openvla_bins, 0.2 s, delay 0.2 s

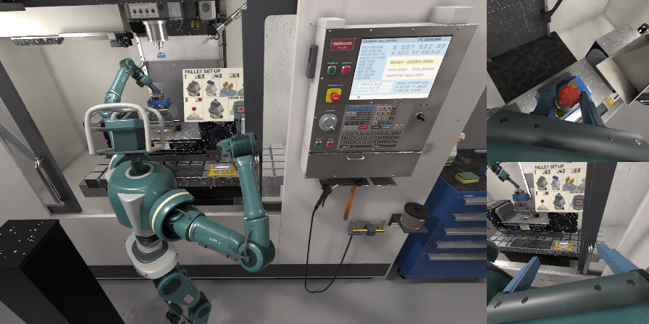R -29 -79 902, -11 -17 98, 96 -28 6, 110. L -534 -439 1477, 46 43 78, 69 38 -62, 44. Base. Camera 1886, -3 -83 -55

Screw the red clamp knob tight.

128 128 128 128 128 128 255 128 128 128 135 65 84 103 128 128 128
